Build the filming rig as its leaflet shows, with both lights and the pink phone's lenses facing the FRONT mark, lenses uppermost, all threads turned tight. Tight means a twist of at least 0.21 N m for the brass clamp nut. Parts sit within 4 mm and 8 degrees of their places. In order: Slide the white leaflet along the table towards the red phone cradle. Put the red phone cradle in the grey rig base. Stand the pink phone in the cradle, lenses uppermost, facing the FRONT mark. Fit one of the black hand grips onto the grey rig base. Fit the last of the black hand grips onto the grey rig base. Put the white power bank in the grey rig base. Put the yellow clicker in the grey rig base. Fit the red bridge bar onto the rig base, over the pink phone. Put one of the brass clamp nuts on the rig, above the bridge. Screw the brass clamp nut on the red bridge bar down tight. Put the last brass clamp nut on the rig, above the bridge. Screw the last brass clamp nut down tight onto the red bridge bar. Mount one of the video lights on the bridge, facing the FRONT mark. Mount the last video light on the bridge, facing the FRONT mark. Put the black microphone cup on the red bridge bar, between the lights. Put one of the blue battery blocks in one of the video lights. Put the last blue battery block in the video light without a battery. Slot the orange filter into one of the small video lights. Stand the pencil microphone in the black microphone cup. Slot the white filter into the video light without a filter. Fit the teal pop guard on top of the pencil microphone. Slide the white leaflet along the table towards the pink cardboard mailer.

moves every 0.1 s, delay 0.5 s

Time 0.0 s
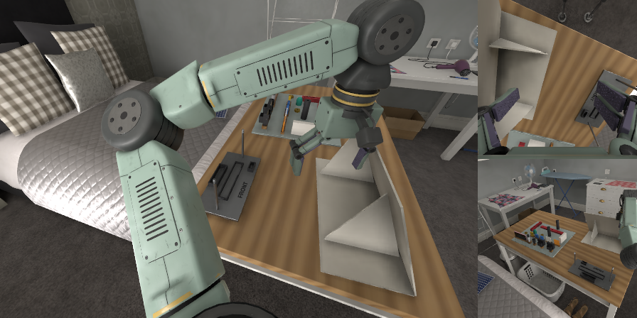C540 R544571326500600500400500497120e460543321 E497541

hold
E492500
E471501
E441502
E408503
E378504
E357504
E347505
E346505
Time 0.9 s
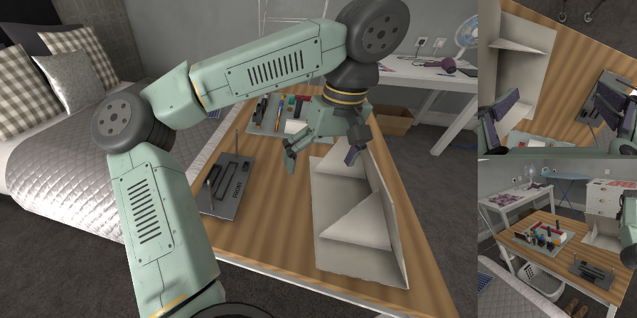C540 R538571329500600500400500491120e455543319 E494541

E356504
E379503
E408503
E443502
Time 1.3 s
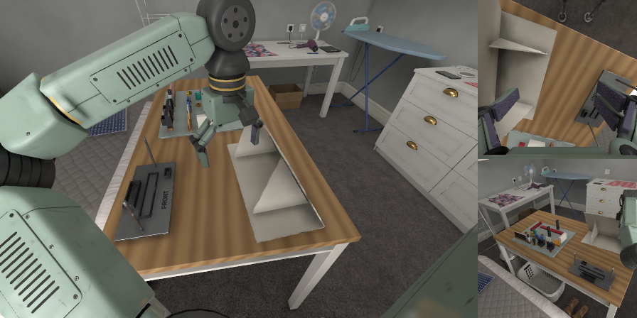C541 R485571337500600500417500444120e416543287 E465542

hold
hold
hold
hold
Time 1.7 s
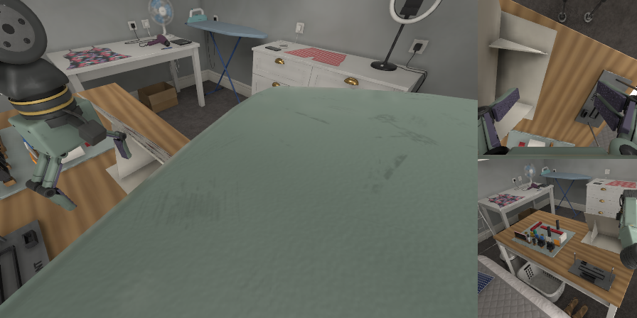C542 R427571312500600500463500407120e398542233 E431543

hold
hold
E501500
E516498
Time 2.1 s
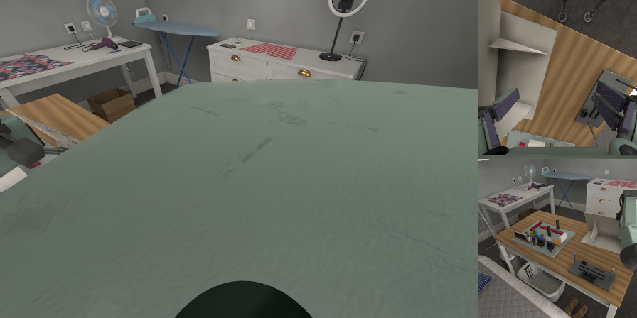C542 R416571301500600500476500403120e398542219 E423543

E545496
E579493
E606491
E618490
E610490
E585492
hold
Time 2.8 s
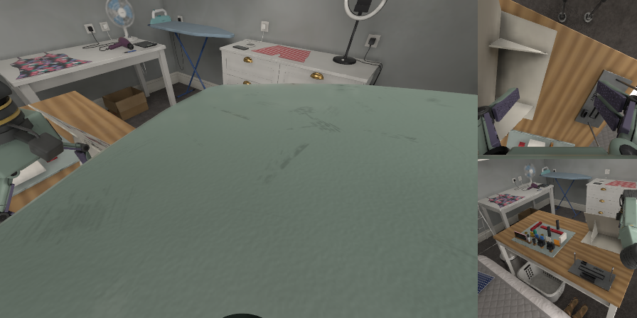C542 R423571308500600500467500406120e398542228 E428542

hold
hold
hold
hold
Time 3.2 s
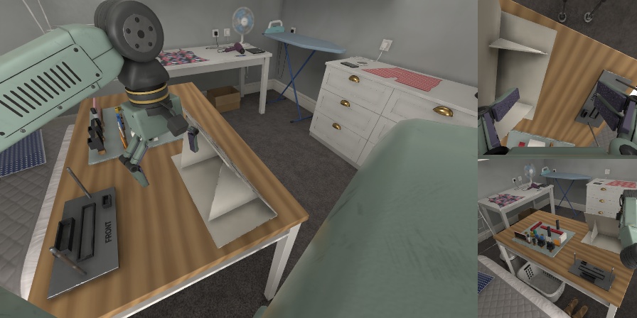C539 R466572333500600500428500431120e408543272 E455540

hold
hold
R489496498
R476492495
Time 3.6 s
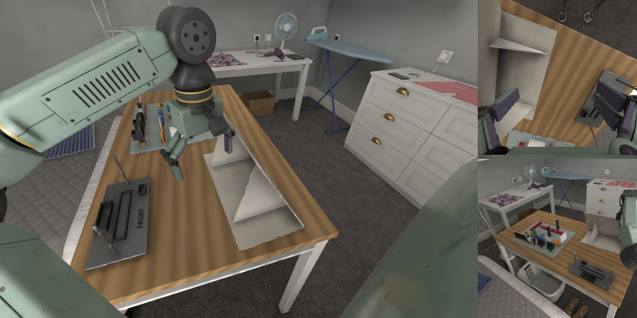C539 R479572335500600500420500440120e414544283 E462539

R464489492e489493468
R457487491e489491463
R454485490e490496466
R452485490e493494464
R452485490e495494467
R453484490e498491468
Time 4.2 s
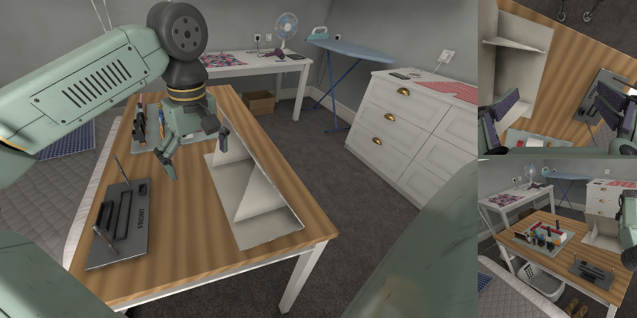C539 R475570334500600500420500440120e412544280 E462539

R452485490e500490469
R454486490e500493475
R472491494e500498488
R490497498
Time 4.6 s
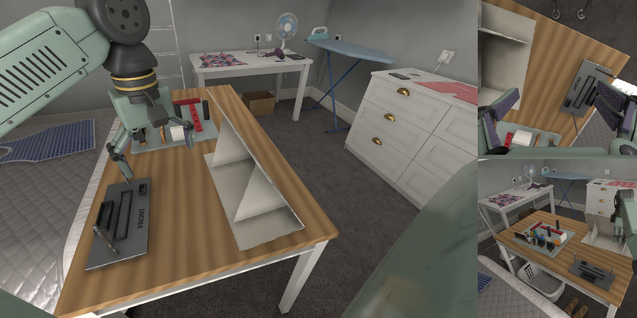C539 R455564331501600500420501440120e407541264 E462539

hold
hold
hold
hold
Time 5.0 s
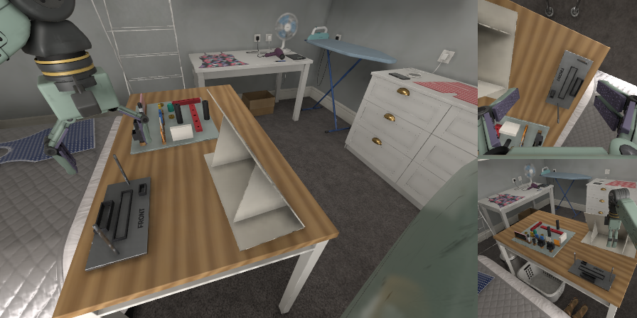C539 R435558327501600500420501440120e406539252 E462539

R500498500e500497500
R500491500e500490500
R500483500e500482500
R501478500e500479500
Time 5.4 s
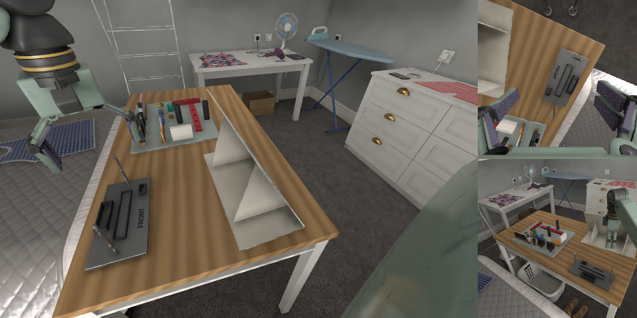C539 R433557326500600500420500440120e406538251 E462539

R500480500e500479500
R500486500e500485500
hold
hold
hold
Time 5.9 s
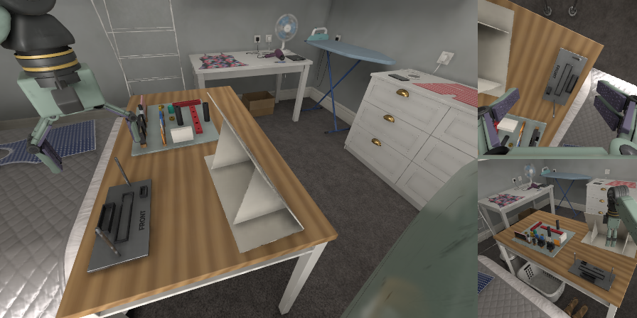C539 R433557326500600500420500440120e407538251 E462539

hold
hold
hold
B498496500
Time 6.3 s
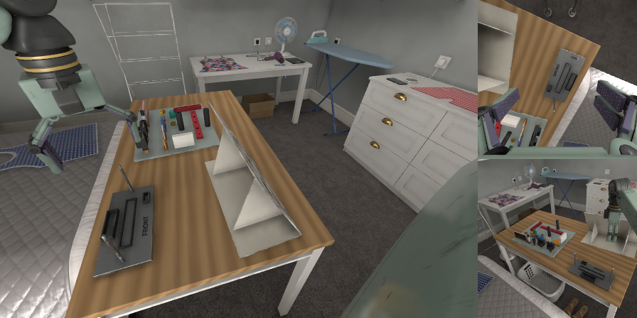C539 R433557326500600500420500440120e406538251 E462539

B495491500
B492485500
B490480500
B487475500
B484470500
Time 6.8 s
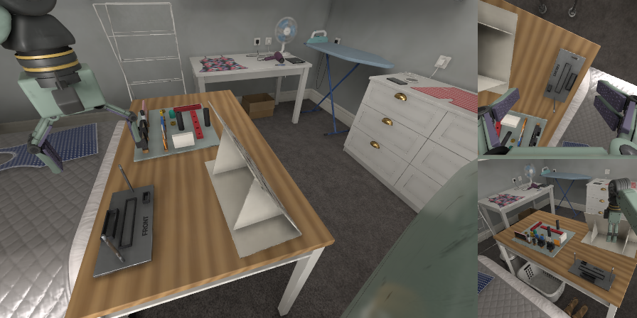C539 R433557326500600500420500440120e406538251 E462539

B482467499
B480463499
B479461500
B478458500
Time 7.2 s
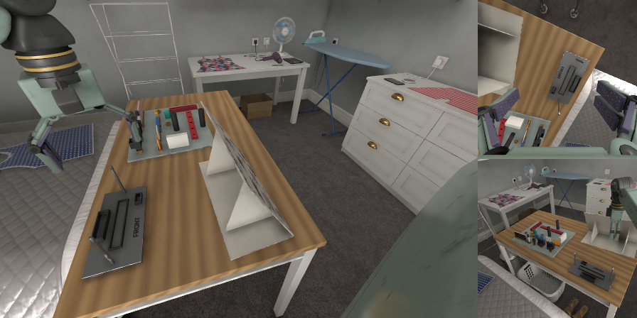C539 R433557326500600500420500440120e405538251 E462539

B477456500
B477456500
B478457500
B478458500
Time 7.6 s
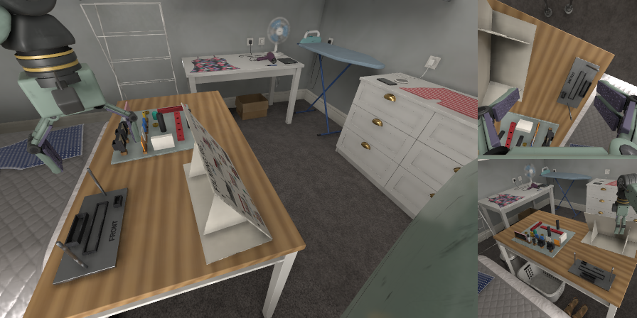C539 R433557326500600500420500440120e404538251 E462539

B479459499
B480462499
B481465500
B483469500
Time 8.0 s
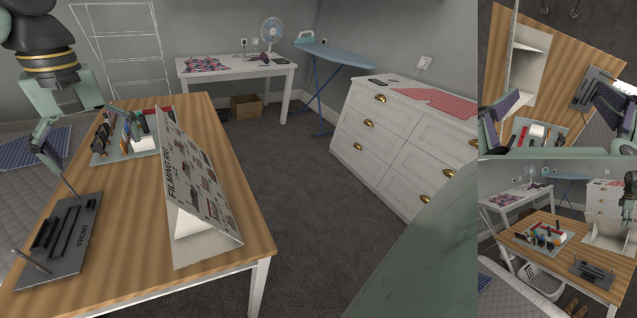C539 R433557326500600500420500440120e404538251 E462539

B486473500
B489478500
B492484500
B494489500
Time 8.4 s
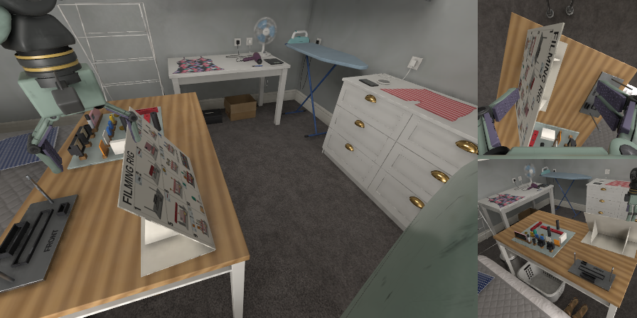C539 R433557326500600500420500440120e404538251 E462539

B497495500
B499497501
B499495504
B498491508
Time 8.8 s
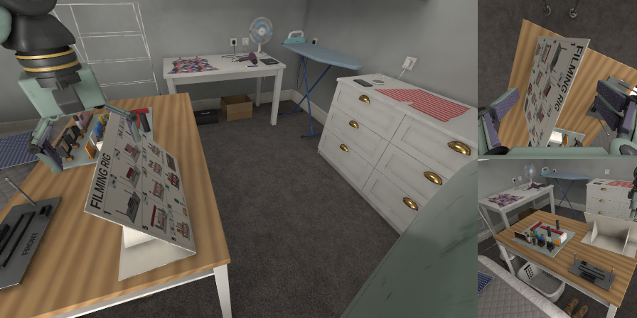C539 R433557326500600500420500440120e405538251 E462539

B497486512
B496482515
B496477518
B495474522
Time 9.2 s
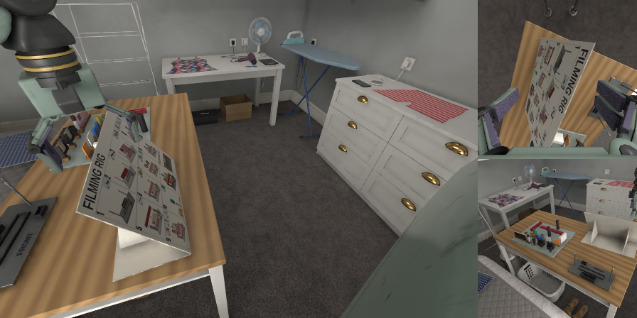C539 R433557326500600500420500440120e407538251 E462539

B494471525
B494467528
B494464530
B493461532
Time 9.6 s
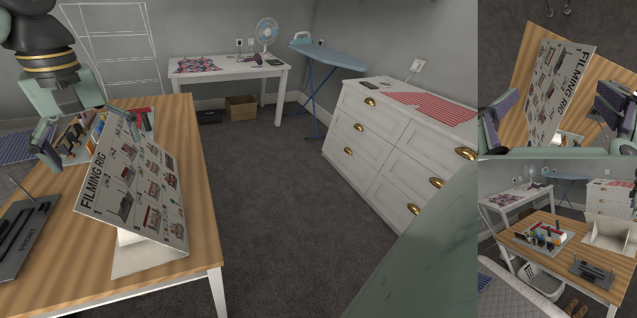C539 R433557326500600500420500440120e406538251 E462539

B492459535
B492457537
B492456538
B493455538
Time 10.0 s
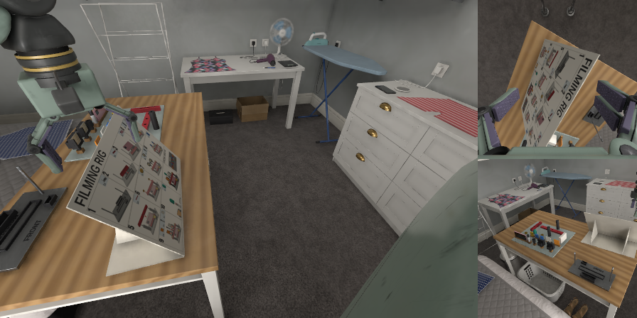C539 R433557326500600500420500440120e405538252 E462539

B492455538
B492454538
B492455537
B493455538
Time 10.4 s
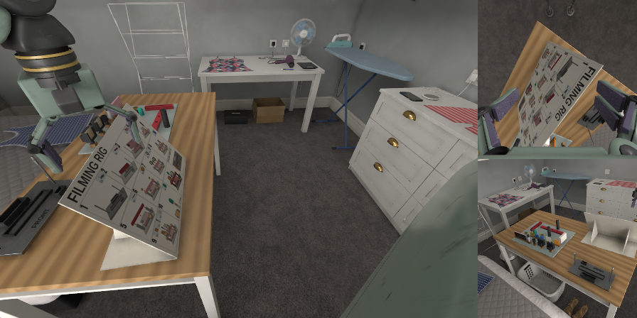C539 R433557326500600500420500440120e405538252 E462539

B493457537
B493460534
B493462532
B493465530
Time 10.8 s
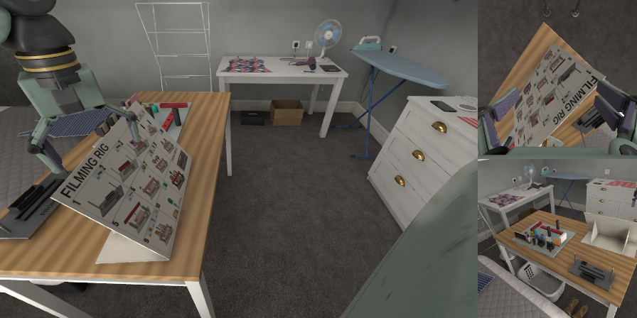C539 R433557326500600500420500440120e405538252 E462539

B494468528
B494471525
B495474521
B496477519
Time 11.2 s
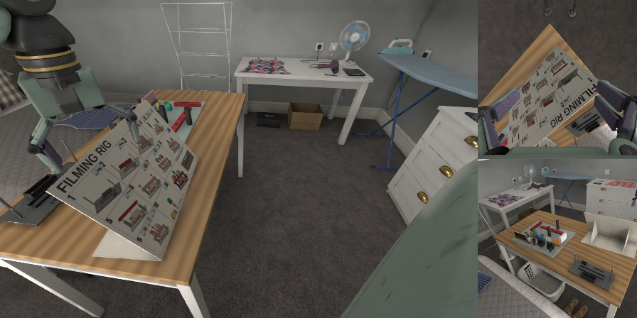C539 R433557326500600500420500440120e405538252 E462539

B497482515
B497487512
B498491508
hold
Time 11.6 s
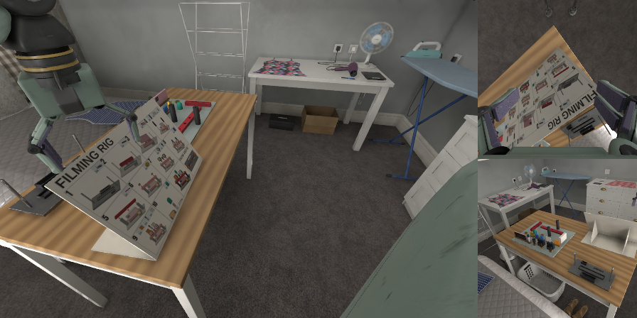C539 R433557326500600500420500440120e406538251 E462539

hold
hold
hold
hold
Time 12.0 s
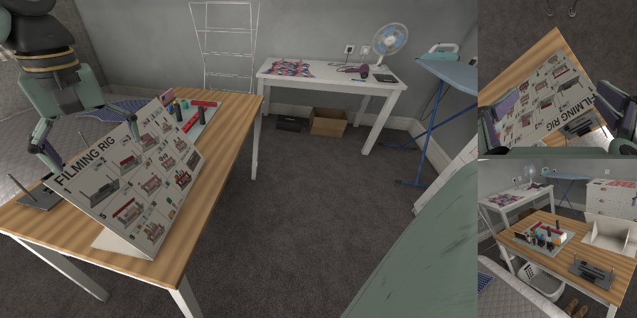C539 R433557326500600500420500440120e406538251 E462539

hold
hold
hold
B500497503
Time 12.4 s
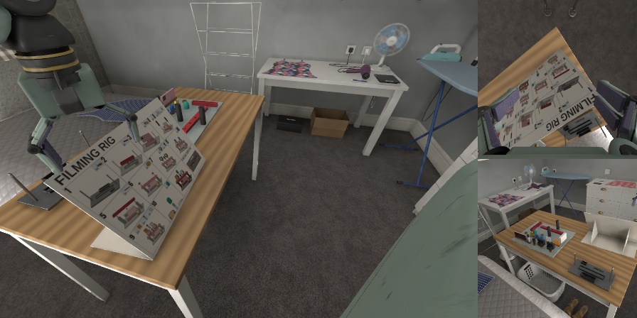C539 R433557326500600500420500440120e407538251 E462539

B500493507
B501487512
B502482516
B502477522
B502473525
B502468529
B503465532
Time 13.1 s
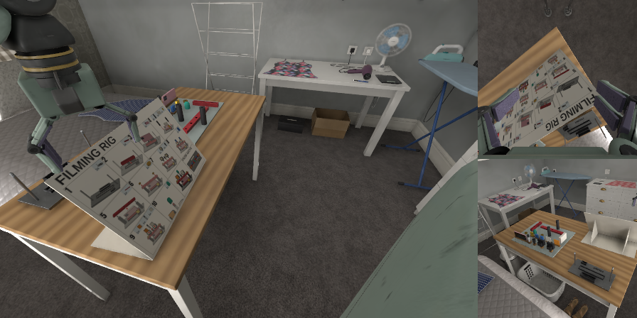C539 R433557326500600500420500440120e407538251 E462539

B503462536
B504460538
B504459539
B504457541
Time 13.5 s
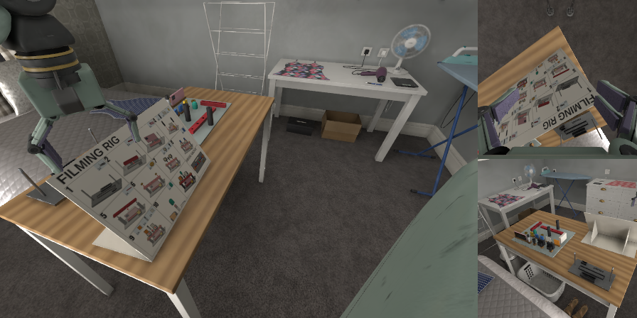C539 R433557326500600500420500440120e407538251 E462539

B504456541
B504456540
B504456541
B504458540
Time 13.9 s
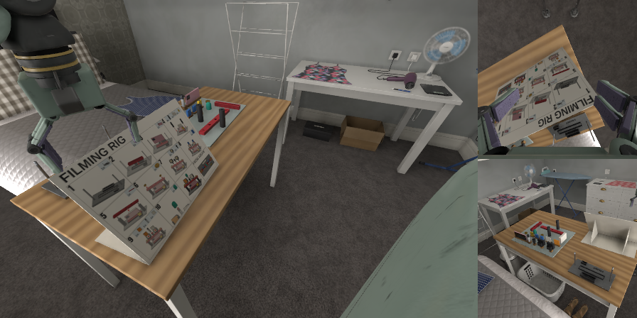C539 R433557326500600500420500440120e406538251 E462539

B503460538
B503463535
B503465533
B503469529
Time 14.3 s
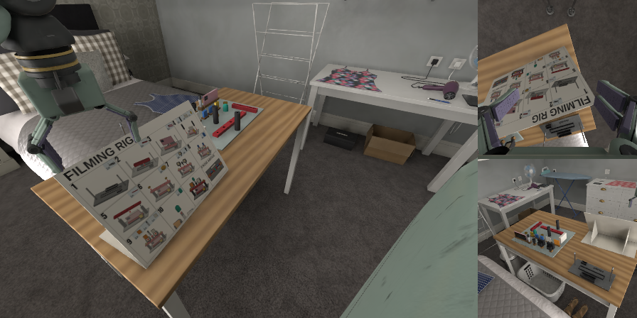C539 R433557326500600500420500440120e407538251 E462539

B502473526
B502477522
B501481518
B501486512
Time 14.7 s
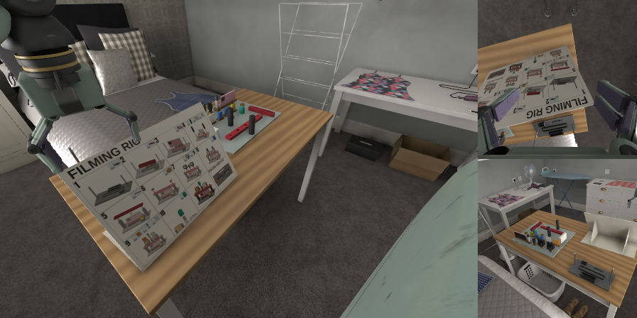C539 R433557326500600500420500440120e406538251 E462539

B500492507
hold
B501497502
B504491502
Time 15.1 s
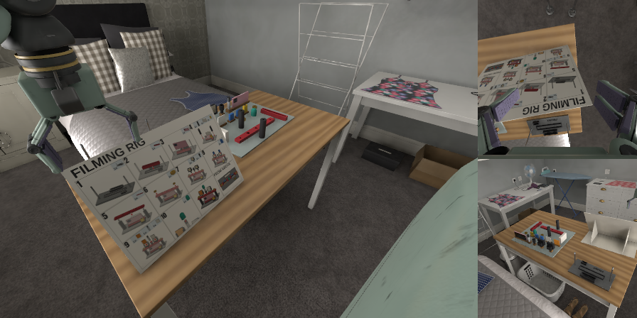C539 R433557326500600500420500440120e406538251 E462539

B507484504
B509478506
B511473508
B512469509
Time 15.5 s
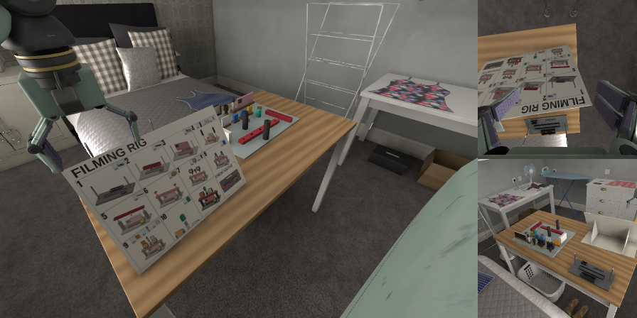C539 R433557326500600500420500440120e406538251 E462539

B514465510
B516461511
B516460512
B517458512
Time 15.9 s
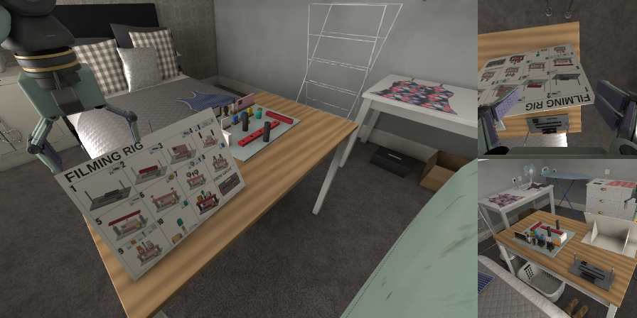C539 R433557326500600500420500440120e406538251 E462539

B517457512
B517458512
B517459512
B516462511
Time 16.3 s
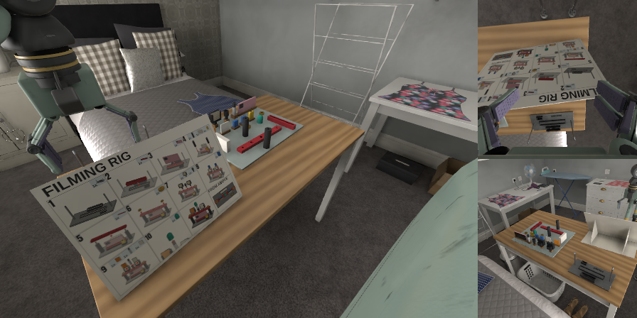C539 R433557326500600500420500440120e406538251 E462539

B514465510
B512469509
B510474507
B508480506
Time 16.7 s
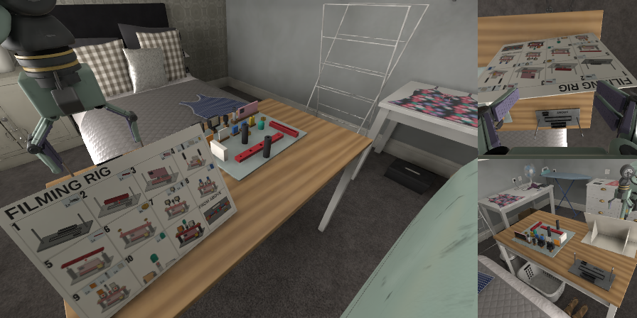C539 R433557326500600500420500440120e406538251 E462539

B506485504
B504491502
hold
hold
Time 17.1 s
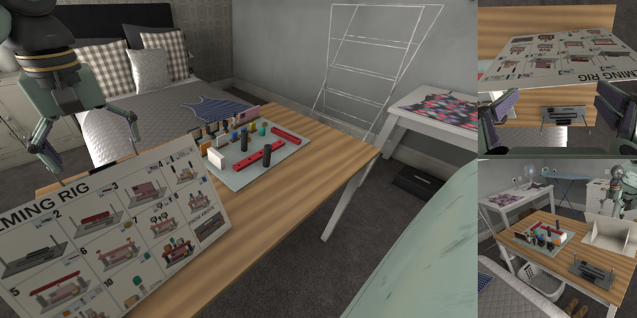C539 R433557326500600500420500440120e406538251 E462539

hold
hold
hold
E505501
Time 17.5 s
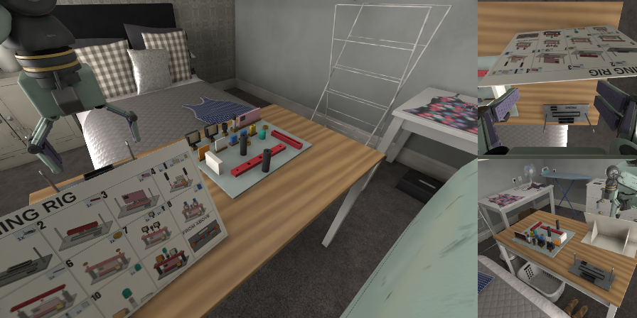C539 R433557326500600500420500440120e406538251 E462539

E524506
E553513
E581520
E592522
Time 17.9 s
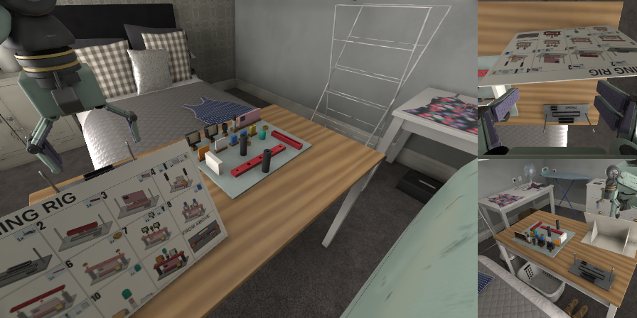C539 R433557326500600500420500440120e406538251 E462539

E581519
E552512
hold
hold
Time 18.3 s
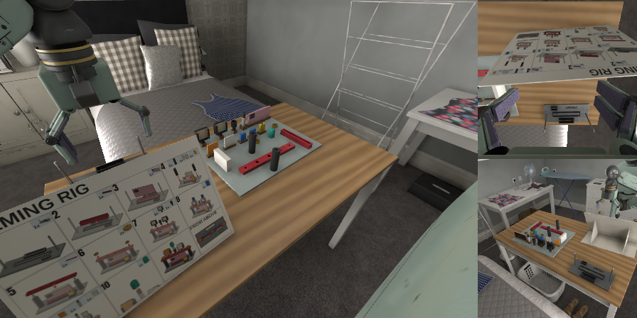C540 R441556331500600500415500447120e409538259 E467541

hold
hold
hold
hold
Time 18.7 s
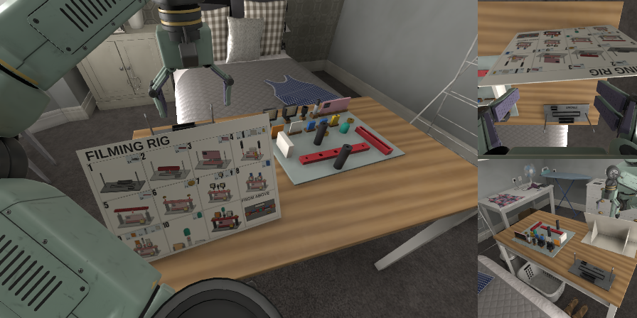C545 R479555345500600500402500478120e424536288 E487545

R497500500497495499460
R495500499494489498460e501495496
R493501499493486497460e501493494
R492501499492484496460e500494494
R492500499491483496460e500495495
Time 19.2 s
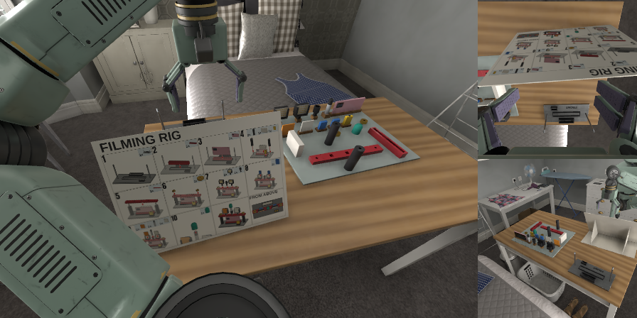C545 R483555346500600500402500482120e426536290 E488546

R492501499491483496460e500495495
R492501499491483497460e500497495
R492501499491483497460e500497496
R492500499492484497462e499498496
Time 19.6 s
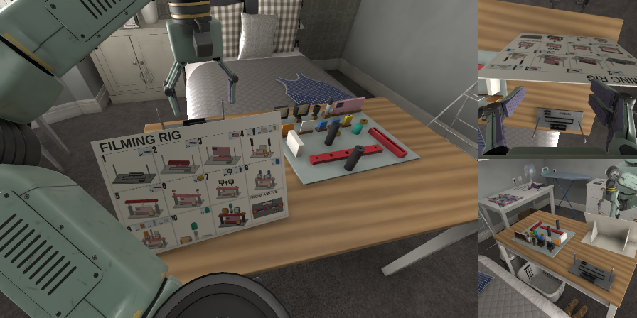C545 R480555345504600492406501467102e426534289 E488546

R492500499492484496500e498499495
R492501499491483496500
R492501499491483496500
R492501499491483497500
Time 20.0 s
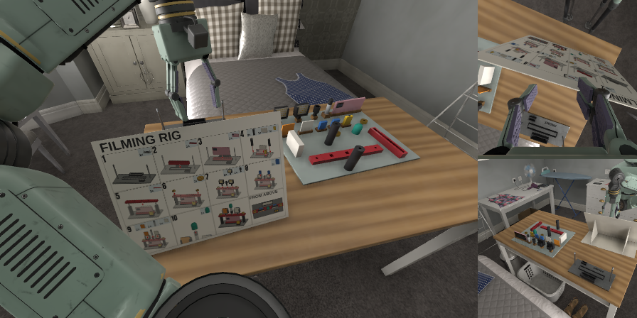C545 R477555345513597481417499444065e426532287 E488546

R492500499491483496500
R492500499491483496500
R492501499491483496500
R493501500491484497500
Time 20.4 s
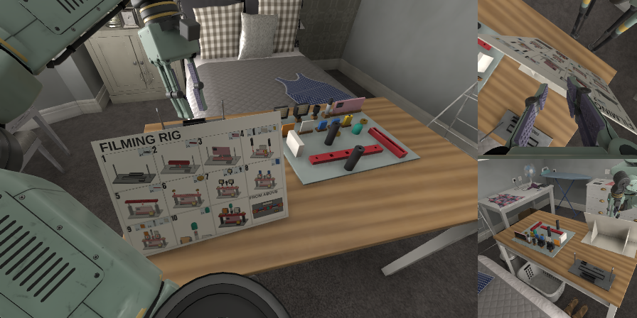C545 R474555345523593473433495426032e425532285 E488546

R492500500492484497500
R492500500492483496500e491511495
R492500499491483496500e491511494
R492501499491483496500
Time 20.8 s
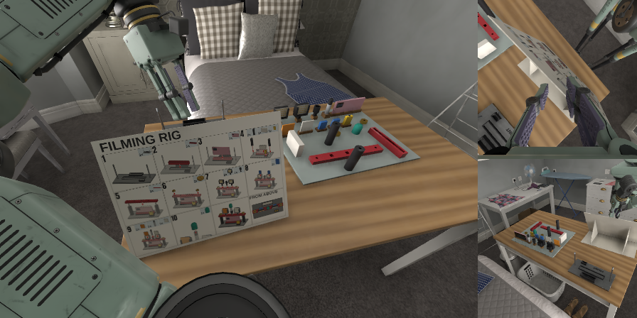C545 R471555344534589469451488414032e424533283 E488546

R493501500491483497500
R493500500491483496500
R492501500491483496500e492509490
R491501500491483496500e490514491
